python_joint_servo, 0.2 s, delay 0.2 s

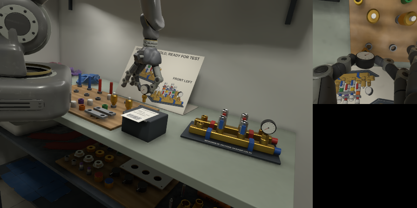R joints -12 32 33 108 -38 54 -85, 469 322 111, 0 0 -100, -61 79 0, 37, tips 0 -31 175, 30 100 174, 0 29 177, -30 100 174. Torso joints 755. Camera 172 -561 330, 36 88 -30, 93 -34 12
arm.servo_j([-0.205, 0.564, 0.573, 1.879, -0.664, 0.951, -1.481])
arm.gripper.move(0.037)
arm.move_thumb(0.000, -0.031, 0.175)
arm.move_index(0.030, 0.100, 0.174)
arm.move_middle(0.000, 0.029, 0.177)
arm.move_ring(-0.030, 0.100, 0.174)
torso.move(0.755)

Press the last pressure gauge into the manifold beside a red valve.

arm.servo_j([-0.049, 0.540, 0.579, 1.829, -0.660, 1.037, -1.740])
arm.gripper.move(0.022)
arm.move_thumb(0.000, -0.008, 0.168)
arm.move_index(0.030, 0.098, 0.176)
arm.move_middle(0.000, -0.005, 0.163)
arm.move_ring(-0.030, 0.098, 0.176)
